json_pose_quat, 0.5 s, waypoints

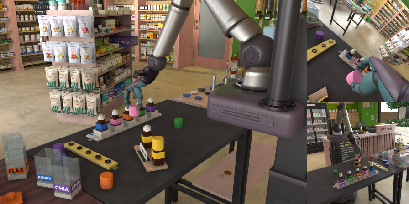R 577 29 169, 0 0 -100, 100 6 0, 36, tips 15 23 124, 24 73 125, 7 73 125, -10 42 56, -22 42 51. Base. Camera -285 916 582, 62 -73 -30, -76 -65 0
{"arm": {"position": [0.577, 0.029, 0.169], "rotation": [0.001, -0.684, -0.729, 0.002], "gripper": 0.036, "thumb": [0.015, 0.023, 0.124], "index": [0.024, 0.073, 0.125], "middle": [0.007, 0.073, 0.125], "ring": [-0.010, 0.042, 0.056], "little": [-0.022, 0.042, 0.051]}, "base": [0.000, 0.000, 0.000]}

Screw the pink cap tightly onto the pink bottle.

{"arm": {"rotation": [0.002, -0.353, -0.936, 0.002], "gripper": 0.021, "thumb": [0.015, 0.032, 0.122], "index": [0.024, 0.069, 0.124], "middle": [0.007, 0.068, 0.124], "ring": [-0.010, 0.043, 0.056], "little": [-0.021, 0.041, 0.051]}}
